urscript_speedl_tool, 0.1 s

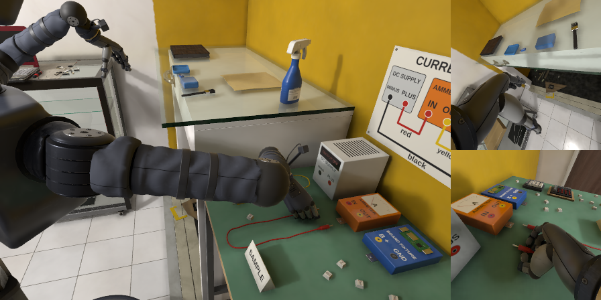R 283 599 611, 48 87 15, 29 0 -96, 10, tips 17 29 106, 18 65 108, 6 44 74, -10 40 66, -21 39 59. L -405 260 992, 0 100 0, -47 0 -88, 96, tips 15 12 123, 21 -106 124, 4 -106 125, -13 -107 122, -28 -104 102. Camera 599, 1 52 86, 100 -2 0

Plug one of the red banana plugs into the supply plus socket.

speedl(in_tool([-0.008, -0.008, 0.019, 0.00, 0.00, 0.00]), a=5) # right
rq_move(227) # right
set_thumb([0.000, 0.000, 0.000]) # right
set_index([0.000, 0.000, 0.000]) # right
set_middle([0.000, 0.000, 0.000]) # right
set_ring([0.000, 0.000, 0.000]) # right
set_little([0.000, 0.000, 0.000]) # right
speedl(in_tool([0.000, 0.000, 0.000, 0.00, 0.00, 0.00]), a=5) # left
rq_move(0) # left
set_thumb([0.000, 0.000, 0.000]) # left
set_index([0.000, 0.000, 0.000]) # left
set_middle([0.000, 0.000, 0.000]) # left
set_ring([0.000, 0.000, 0.000]) # left
set_little([0.000, 0.000, 0.000]) # left
